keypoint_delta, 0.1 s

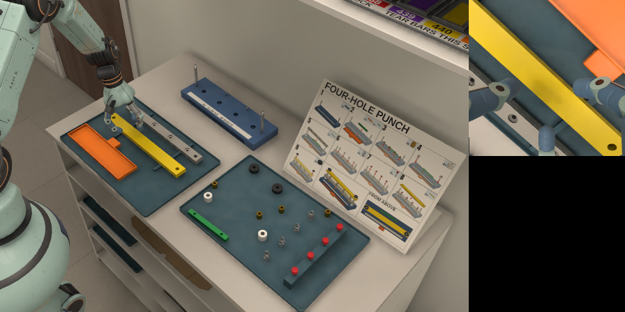R -321 1057 1136, 20 97 -13, -80 24 55, 58, tips 0 -37 146, 32 18 146, -32 19 146. Base. Camera 1125, 0 73 69, 100 0 0

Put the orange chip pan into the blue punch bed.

R489500495519496516499501498t500500500i500500500m500500500 B500500500
